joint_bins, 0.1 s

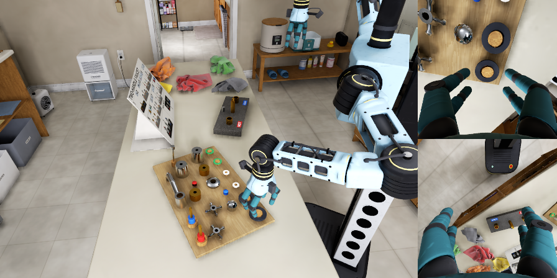R joints -21 133 52 114 -45 91 142, 363 -192 369, 0 0 -100, 0 100 0, 112, tips 19 -66 131, 19 66 131, -19 66 131, -19 -66 131. L joints 99 125 -113 127 77 -81 72, 238 479 71, 0 -1 -100, -38 -92 1, 57, tips 18 37 131, 19 -37 131, -19 -37 131, -19 37 131. Torso joints 729. Base. Camera 68 1038 767, 42 -68 -61, -86 -50 -4

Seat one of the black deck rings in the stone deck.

128 128 128 128 128 128 128 255 128 128 128 128 128 128 128 128 128 128 128 128 128 128 128 128 128 129 128 133 128 128 128 128 128 128 128 128 128 128 128 128 128 128 128 128
